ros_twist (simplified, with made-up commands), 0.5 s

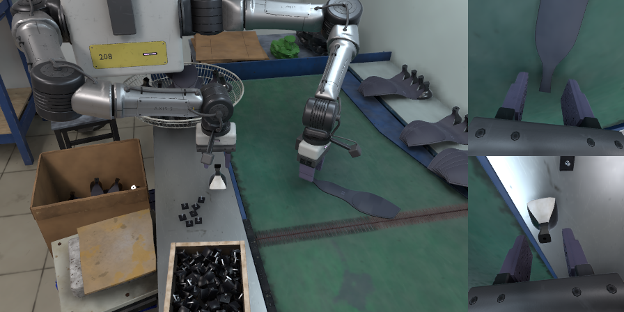R 391 204 76, -8 1 -100, -14 -99 0, 42. L 414 456 27, 1 0 -100, 72 -70 1, 46. Camera 1155 109 677, -78 14 -61, 17 98 1

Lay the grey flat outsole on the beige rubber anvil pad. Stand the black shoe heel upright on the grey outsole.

right_twist: {linear: {x: 0.000, y: 0.002, z: -0.049}, angular: {x: -0.01, y: 0.00, z: 0.00}}
right_gripper: {position: 0.042}
left_twist: {linear: {x: 0.000, y: 0.001, z: -0.030}, angular: {x: 0.00, y: 0.00, z: 0.00}}
left_gripper: {position: 0.046}
